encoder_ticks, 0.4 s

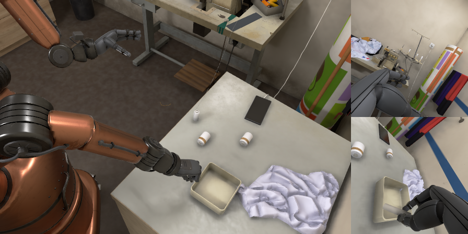R joints -16 51 -18 94 65 -12 -71, 629 -138 804, 11 -10 -99, 99 4 10, 2, tips 14 29 105, 14 48 106, 6 37 54, -8 36 48. L joints -3 8 0 145 22 -68 54, 489 213 1064, 93 -35 -11, -36 -93 -6, 81, tips 13 10 103, 18 -89 104, 3 -89 105, -11 -90 102. Torso joints 14. Camera 525 -497 1599, 9 60 -79, 99 -13 1
1867,2626,1845,3115,2783,1910,1244,2,14,29,105,14,48,106,6,37,54,-8,36,48,2013,2142,2054,3701,2295,1275,2667,81,13,10,103,18,-89,104,3,-89,105,-11,-90,102,14

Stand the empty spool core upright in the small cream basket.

1778,2727,1723,2985,3106,1873,856,1,15,43,100,16,33,100,6,37,53,-8,36,47,2013,2140,2054,3701,2295,1277,2666,81,13,10,103,18,-89,104,3,-89,105,-11,-90,102,13
